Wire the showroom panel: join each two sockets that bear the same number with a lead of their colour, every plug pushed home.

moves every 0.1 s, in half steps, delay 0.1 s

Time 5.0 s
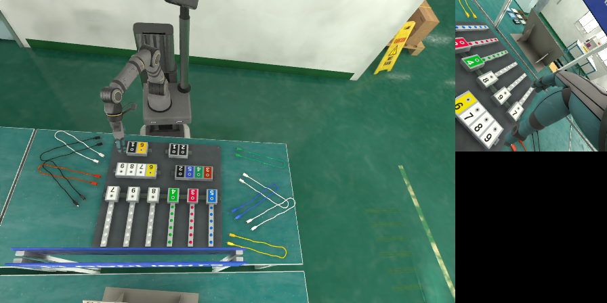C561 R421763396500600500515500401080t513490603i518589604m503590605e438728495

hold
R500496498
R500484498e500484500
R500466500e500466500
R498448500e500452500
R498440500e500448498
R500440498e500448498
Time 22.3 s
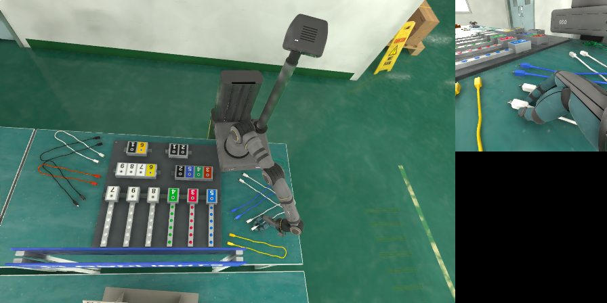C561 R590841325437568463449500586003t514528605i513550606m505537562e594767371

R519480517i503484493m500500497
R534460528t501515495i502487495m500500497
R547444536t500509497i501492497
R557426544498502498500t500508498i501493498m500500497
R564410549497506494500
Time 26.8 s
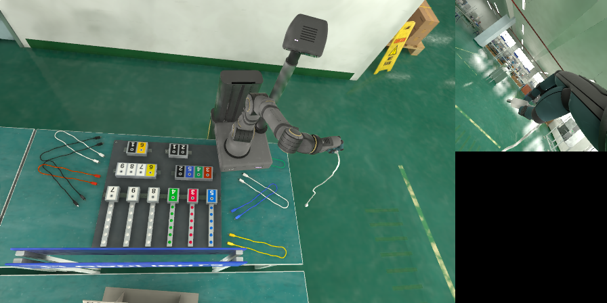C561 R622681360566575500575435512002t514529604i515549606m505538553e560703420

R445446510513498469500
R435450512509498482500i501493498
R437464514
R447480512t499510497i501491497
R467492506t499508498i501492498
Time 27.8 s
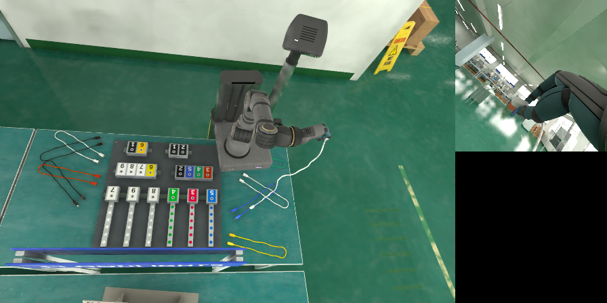C561 R607668364580560507560420505003t516528605i513549606m505538553e559702422

hold
hold
Rt498508497
hold
hold
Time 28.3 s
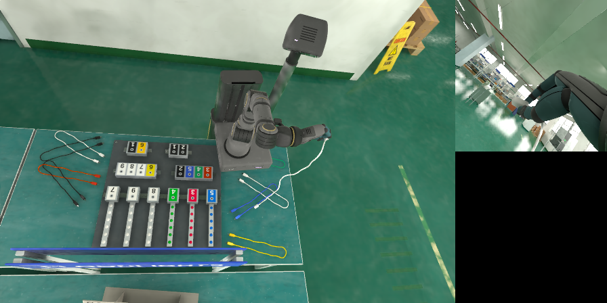C561 R607668364579560508560420506003t515528605i513549605m505538553e559702422

hold
hold
hold
hold
hold
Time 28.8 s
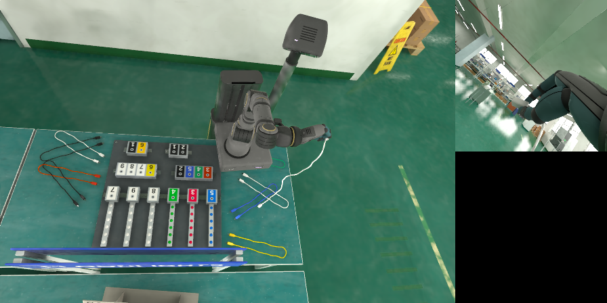C561 R607669364579560508560420506003t514528604i513549605m505538553e559702422

hold
hold
hold
hold
hold
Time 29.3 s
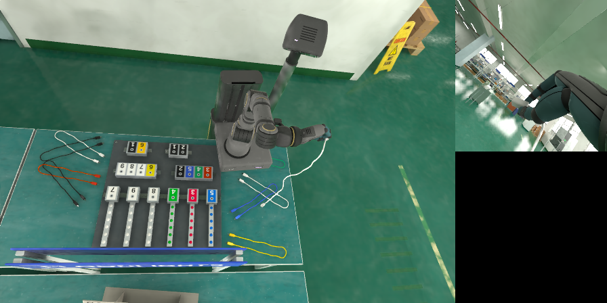C561 R607669364579560508560420506003t514528604i513549605m505538553e559702422

hold
hold
hold
hold
hold
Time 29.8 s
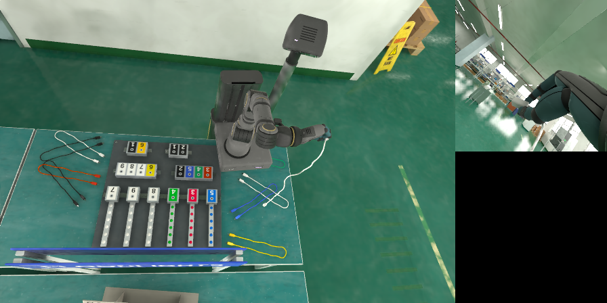C561 R607669364579560508560420506003t514528604i513549605m505538553e559702422

hold
hold
hold
hold
Rt498508498
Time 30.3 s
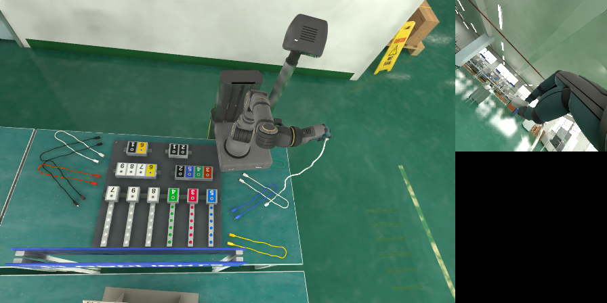C561 R607669364579560508560420506003t514528604i513549605m505538553e559702422

hold
hold
hold
hold
hold
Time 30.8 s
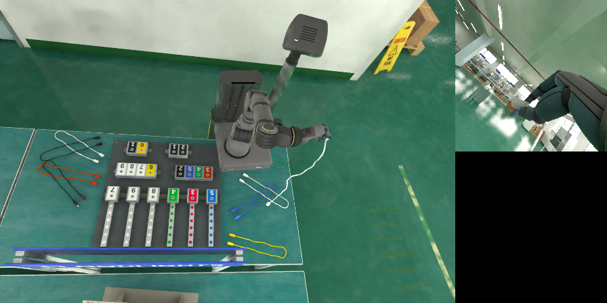C561 R607669364579560508560420506003t513528605i513549605m505538553e559702422

hold
hold
hold
hold
hold
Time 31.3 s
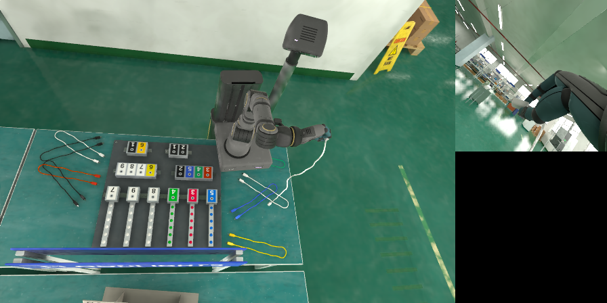C561 R607669364579560508560420506003t513528605i513549605m505538553e559702422

hold
hold
hold
hold
hold
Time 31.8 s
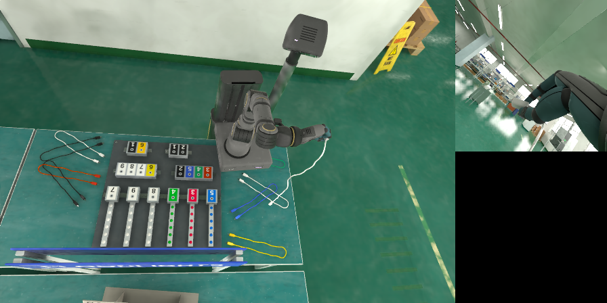C561 R607669364579560508560420506003t513528605i513549605m505538553e559702422

hold
Rt501509497i501493498
hold
hold
hold
